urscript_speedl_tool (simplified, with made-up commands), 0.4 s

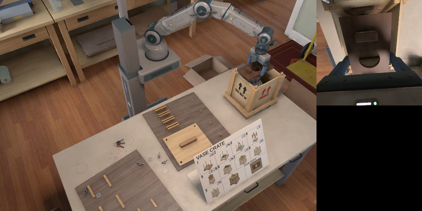R 512 1059 1139, 0 100 -1, 49 -1 -87, 99. Base. Camera 1361, -4 77 64, 100 5 0

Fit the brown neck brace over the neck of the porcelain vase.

speedl(in_tool([0.074, 0.004, 0.055, 0.00, 0.00, -0.02]), a=5)
rq_move(48)
set_base([0.000, 0.000, 0.000])
